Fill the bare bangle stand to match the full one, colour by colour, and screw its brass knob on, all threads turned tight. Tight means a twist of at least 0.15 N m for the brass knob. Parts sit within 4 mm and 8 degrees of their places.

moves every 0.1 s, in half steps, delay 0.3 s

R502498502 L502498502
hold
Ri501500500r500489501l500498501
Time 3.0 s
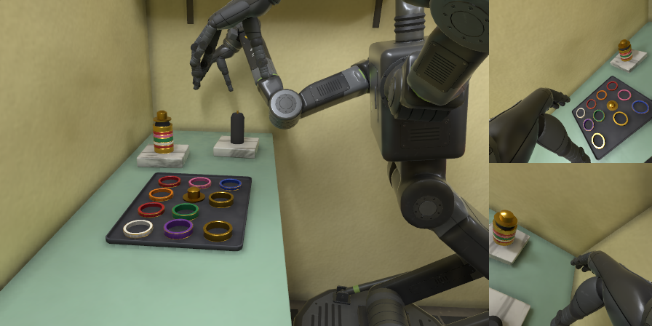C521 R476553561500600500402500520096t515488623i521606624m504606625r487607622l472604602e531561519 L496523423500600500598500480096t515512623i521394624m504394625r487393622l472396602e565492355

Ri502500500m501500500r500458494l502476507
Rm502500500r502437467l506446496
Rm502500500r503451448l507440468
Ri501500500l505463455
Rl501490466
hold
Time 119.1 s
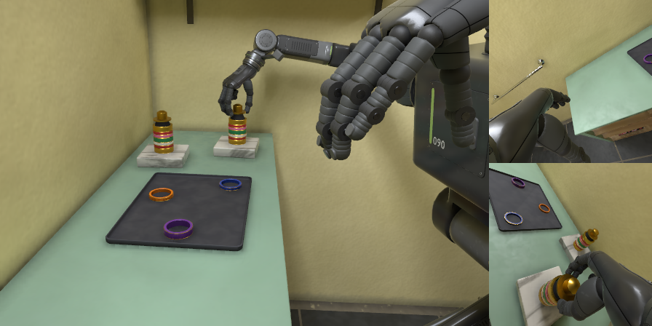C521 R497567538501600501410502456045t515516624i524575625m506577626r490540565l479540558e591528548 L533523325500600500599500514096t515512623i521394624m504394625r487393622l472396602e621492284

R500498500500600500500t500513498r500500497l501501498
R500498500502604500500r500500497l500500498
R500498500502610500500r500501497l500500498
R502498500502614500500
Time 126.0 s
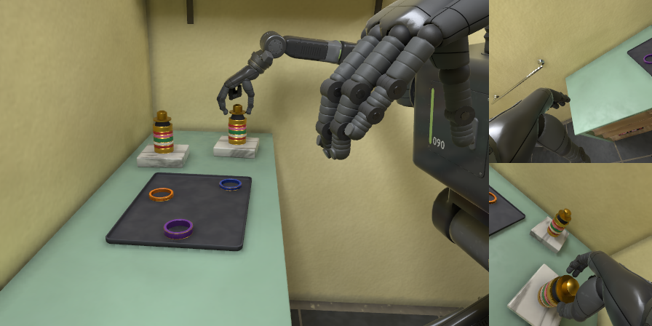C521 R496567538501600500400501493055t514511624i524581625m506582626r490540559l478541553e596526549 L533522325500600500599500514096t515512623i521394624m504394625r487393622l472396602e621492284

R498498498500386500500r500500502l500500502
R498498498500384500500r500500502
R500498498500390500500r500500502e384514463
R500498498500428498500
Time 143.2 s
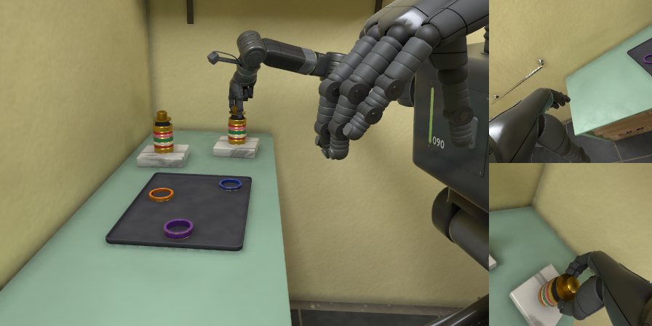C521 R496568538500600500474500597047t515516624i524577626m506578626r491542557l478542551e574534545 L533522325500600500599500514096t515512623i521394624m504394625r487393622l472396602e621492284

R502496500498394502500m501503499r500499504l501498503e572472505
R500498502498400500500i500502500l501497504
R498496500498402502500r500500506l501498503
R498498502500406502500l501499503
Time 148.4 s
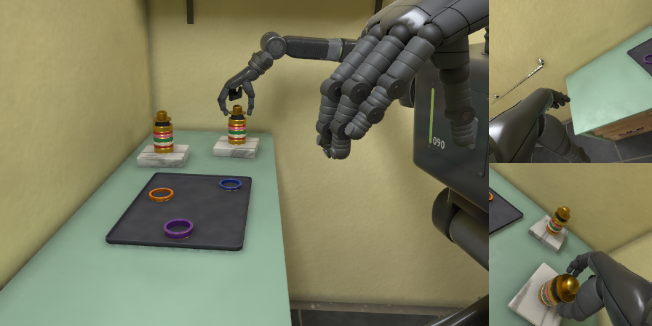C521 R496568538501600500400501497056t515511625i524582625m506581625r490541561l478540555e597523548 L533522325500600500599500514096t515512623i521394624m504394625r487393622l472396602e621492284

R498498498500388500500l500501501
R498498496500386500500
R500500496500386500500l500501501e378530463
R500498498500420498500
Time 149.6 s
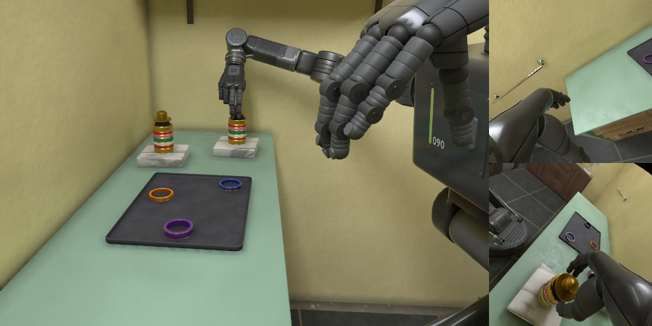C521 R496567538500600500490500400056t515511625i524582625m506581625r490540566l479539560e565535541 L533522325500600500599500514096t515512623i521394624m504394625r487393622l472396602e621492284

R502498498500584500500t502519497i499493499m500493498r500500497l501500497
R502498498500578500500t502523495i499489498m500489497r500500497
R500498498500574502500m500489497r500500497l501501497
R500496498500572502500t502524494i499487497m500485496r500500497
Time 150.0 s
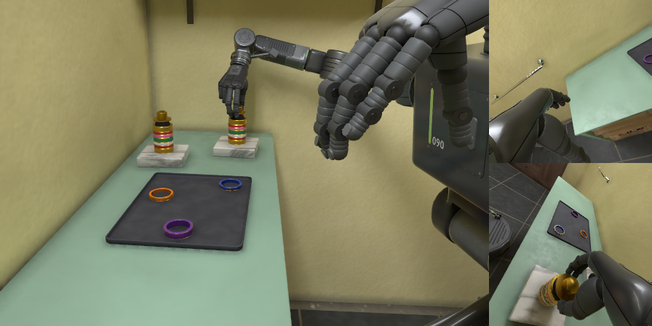C521 R496567538501600500460501408047t515516625i524578626m506578625r490540566l479539559e575533545 L533522325500600500599500514096t515512623i521394624m504394625r487393622l472396602e621492284

R500496498500570502500i498487498r500500497l500500498
R500496498500570500500r500500497l500500498
R500496498502572500500l500500498
R500496498502572500500r500501497l500501498
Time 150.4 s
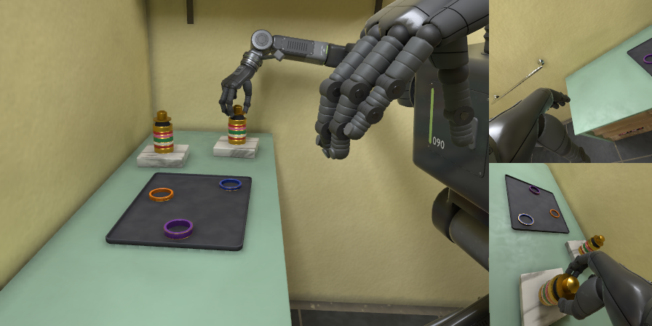C521 R497567538501600500419501441044t515518624i524576625m506577625r490540562l479540555e590527548 L533522325500600500599500514096t515512623i521394624m504394625r487393622l472396602e621492284

R502496498500572502500e516490499
R502496500500570502500
R500496500500572500500r499501499l500501499
R500496500500572500500
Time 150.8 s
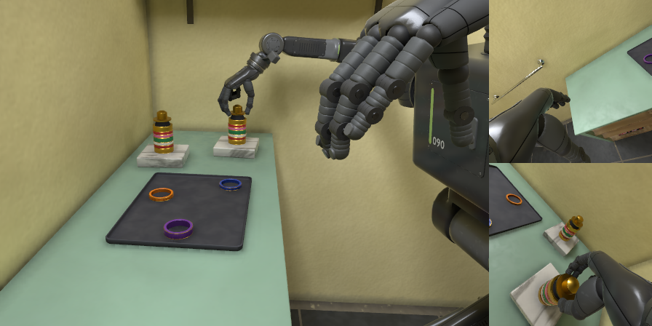C521 R497567538501600501402501479044t515518624i524576625m506577625r490540559l479540553e597523548 L533522325500600500599500514096t515512623i521394624m504394625r487393622l472396602e621492284

R500496498500572500500
R502496498500572500500r500501499
R502496500500572500500
R502496500500570500500
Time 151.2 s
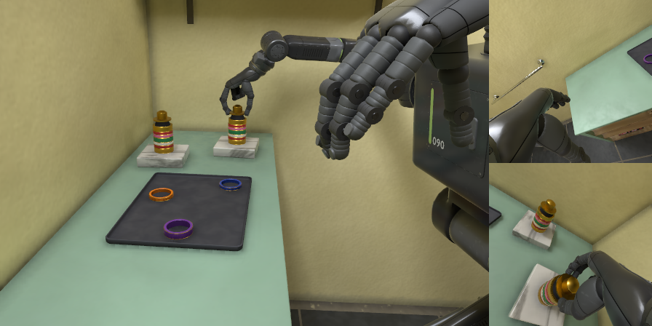C521 R496567538500600500406500533044t515518624i524576626m506577625r490542557l478541551e596523548 L533522325500600500599500514096t515512623i521394624m504394625r487393622l472396602e621492284

R502496498502570500500
R502496498502570500500
R502496500500572498500
R502496500500566498500
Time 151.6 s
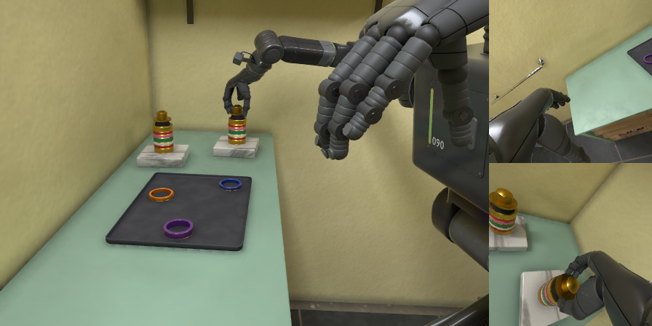C521 R496567538500600500433500574044t516518624i524576626m506576625r490542556l478541551e587528548 L533522325500600500599500514096t515512623i521394624m504394625r487393622l472396602e621492284

R502496498500494500500t505525494
hold
hold
hold
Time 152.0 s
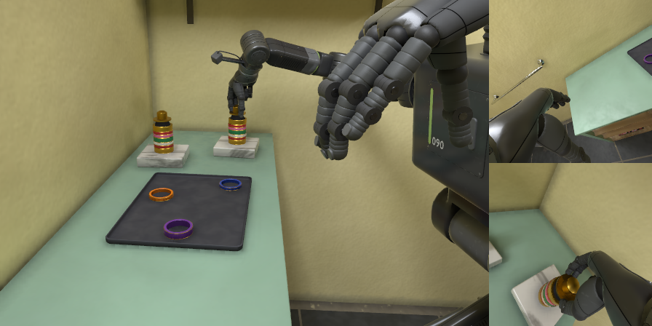C521 R496567538500600500474500597044t512517624i524575626m507577625r490542556l478541551e574536545 L533523325500600500599500514096t515512623i521394624m504394625r487393622l472396602e621492284

hold
R500496496500508500500
R500496496500518500500t500527494i499487497
R500496498500524500500i499486497m500486496
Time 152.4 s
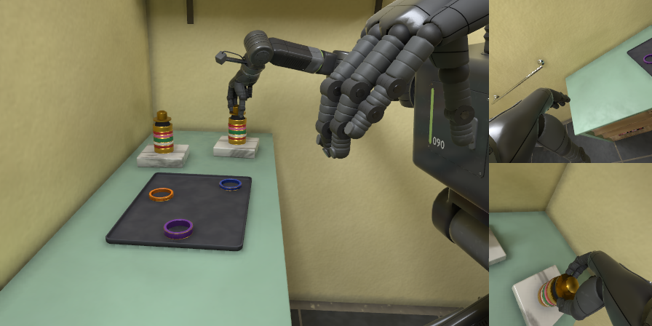C521 R496567538500600500461500592043t518517624i524576626m506576625r490542556l478541551e578534546 L533522325500600500599500514096t515512623i521394624m504394625r487393622l472396602e621492284

R502496498500522500500t501528493
R502496498500516500500t503528493i498487497
Rt505528493
hold
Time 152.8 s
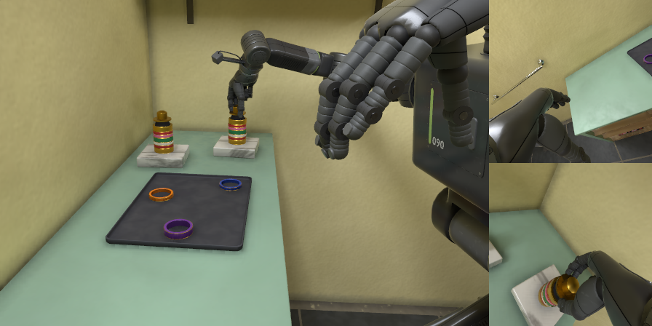C521 R496567538500600500470500595043t514517624i524575625m506576625r490542556l478541551e575535545 L533522325500600500599500514096t515512623i521394624m504394625r487393622l472396602e621492284

hold
R504496498502506500500t507528493m499484495
R504496498502510500500
R504496498500514500500
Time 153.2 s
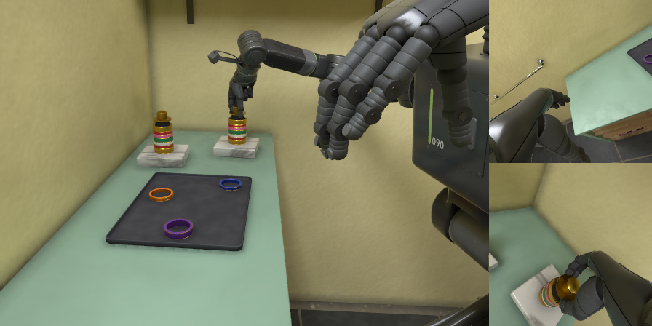C521 R496567538500600500477500597043t512518624i525575625m507577625r490542556l478541551e573536544 L533523325500600500599500514096t515512623i521394624m504394625r487393622l472396602e621492284

R504496498500514500500t508528493
hold
hold
R502496498500500500500
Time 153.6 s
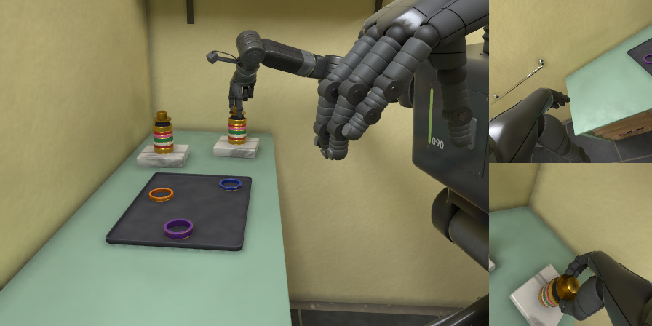C521 R496567538499600500481500598043t513518624i525575625m507577625r490542556l478541551e572537544 L533523325500600500599500514096t515512623i521394624m504394625r487393622l472396602e621492284

Rt509528493
hold
hold
R502496498500500500500
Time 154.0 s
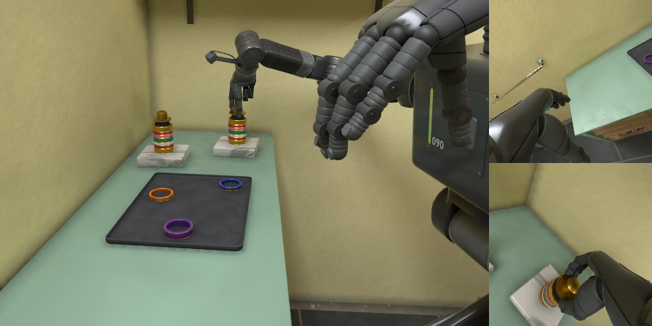C521 R496567538499600500484500599043t513518624i525575625m507577625r490542556l478541551e571538544 L533523325500600500599500514096t515512623i521394624m504394625r487393622l472396602e621492284

hold
hold
hold
Rt507527494
R502496498500500500500t504513498i499494499m499492498
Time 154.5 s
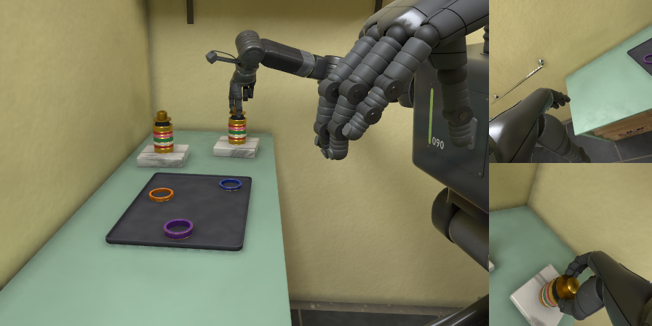C521 R496567538499600500483500599043t515517624i525575625m507577625r490542556l478541551e571537544 L533522325500600500599500514096t515512623i521394624m504394625r487393622l472396602e621492284

R504496498500498500500t500499500i500501500m500500501
R504496498500498500500m500501500
R504494498500498500500t500499500i500501500m500501500
R502488498500498500500t500498500i500501500m500502499
R502478498t500497500i500503500m500503500
R500464498t500492500i499509500m500508500r500498503l500499503
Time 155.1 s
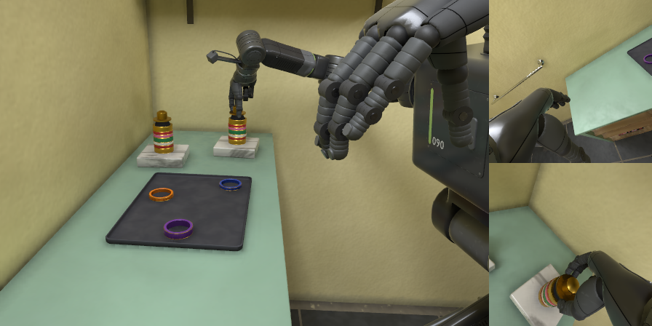C521 R496567538499600500481500598047t515516624i525577625m506578626r490542556l478541551e572537544 L533522325500600500599500514096t515512623i521394624m504394625r487393622l472396602e621492284

R500454498t500490500i499511500m500509500r500498506e490486497
R498450498t500493500r500498506l501497504e492468499
R500450498m500502500r500500502l501499504e498458502
R502452500r500500502l501499504e498456502
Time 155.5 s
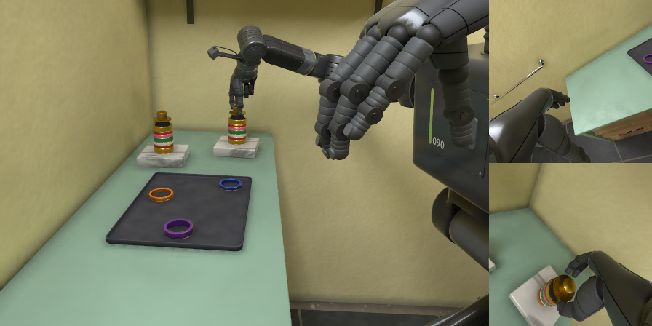C521 R496565538499600500480500598052t515513624i525579625m506581626r490542556l478541551e571537544 L533522325500600500599500514096t515512623i521394624m504394625r487393622l472396602e621492284

R502454500r500500502e500458500
R500452500l500500502e500458498 Le502494502
R500450498r500500502e498454496 Le504498502
R500448498r500500502e500458494
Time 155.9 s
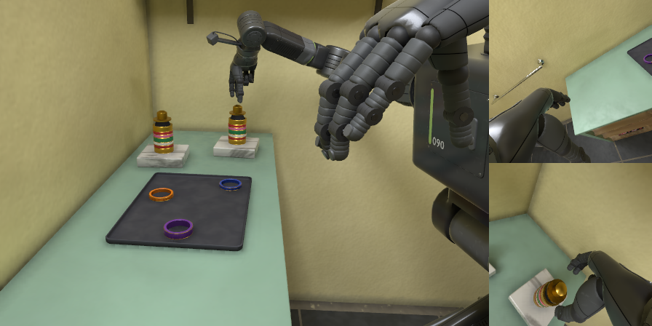C521 R496554538500600500480500598069t515505624i524589625m506589626r490540562l479539557e570530544 L533523325500600500599500514096t515512623i521394624m504394625r487393622l472396602e621492284

R500454498e500462494
R502468498e500474496
R502484500
hold
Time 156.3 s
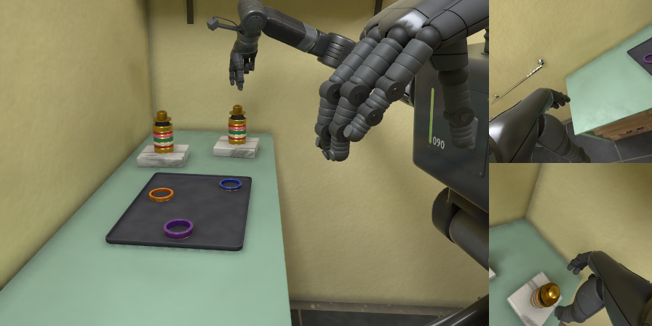C521 R496546538499600500480500598069t515505624i524589625m506589626r490540565l479539559e570521543 L533523325500600500599500514096t515512623i521394624m504394625r487393622l472396602e621492285

R500498500
hold
hold
hold
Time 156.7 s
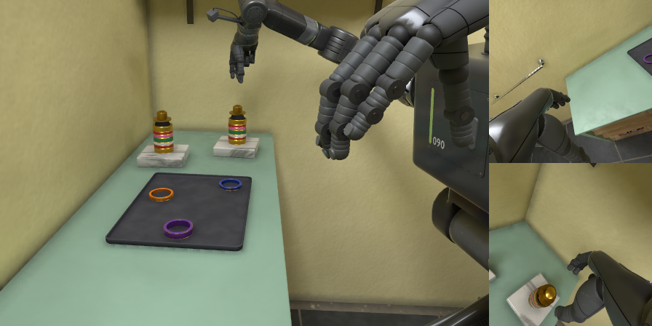C521 R496541538500600500480500598069t515505624i524589625m506589626r490540566l479539559e570518542 L533522325500600500599500514096t515512623i521394624m504394625r487393622l472396602e621491285

hold
hold
hold
hold
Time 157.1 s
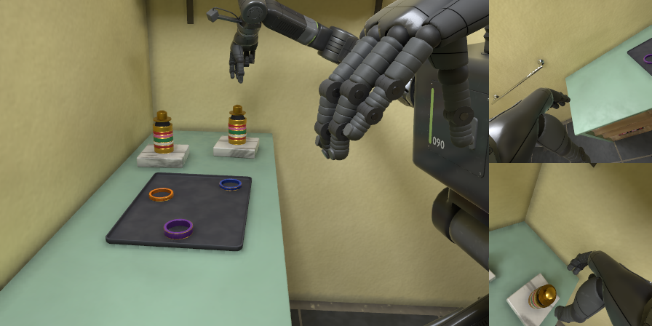C521 R496541538499600500480500598069t515505624i524589625m506589626r490540566l479539559e570518542 L533522325500600500599500514096t515512623i521394624m504394625r487393622l472396602e621492285

hold
hold
hold
hold
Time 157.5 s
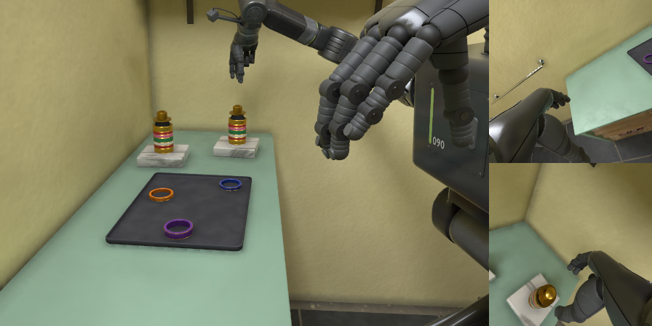C521 R496541538499600500480500598069t515505624i524589625m506589626r490540566l479539559e570518542 L533522325500600500599500514096t515512623i521394624m504394625r487393622l472396602e621492285

done
